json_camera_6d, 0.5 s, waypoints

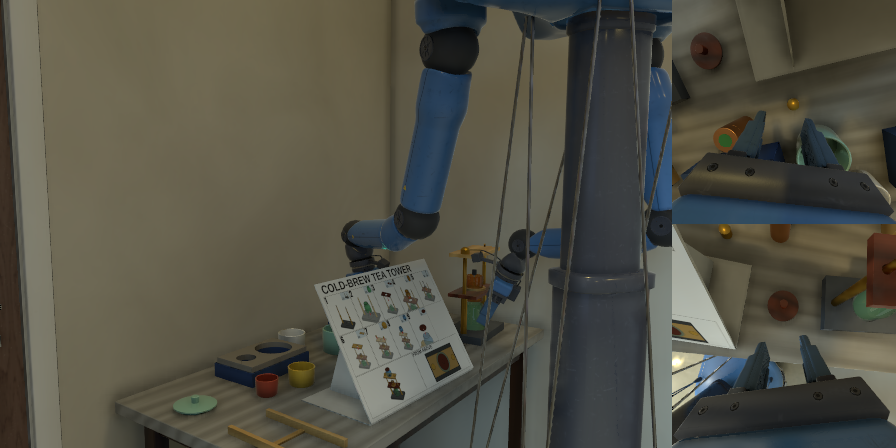R 390 241 1578, -34 86 39, 36 -26 89, 44. L 103 244 1627, 22 98 0, -88 20 -42, 50. Base. Camera 531, 0 -99 -11
{"right": {"position": [0.390, 0.241, 1.578], "rotation": [-0.866, -0.447, 0.224, 0.365, -0.258, 0.895], "gripper": 0.044}, "left": {"position": [0.103, 0.244, 1.627], "rotation": [0.412, -0.091, -0.907, -0.884, 0.202, -0.422], "gripper": 0.050}, "base": [0.000, 0.000, 0.000]}

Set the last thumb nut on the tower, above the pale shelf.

{"right": {"position": [0.390, 0.241, 1.578], "rotation": [-0.866, -0.447, 0.224, 0.365, -0.258, 0.895], "gripper": 0.044}, "left": {"position": [0.096, 0.281, 1.621], "rotation": [0.710, -0.257, -0.655, -0.657, 0.091, -0.748], "gripper": 0.050}, "base": [0.000, 0.000, 0.000]}
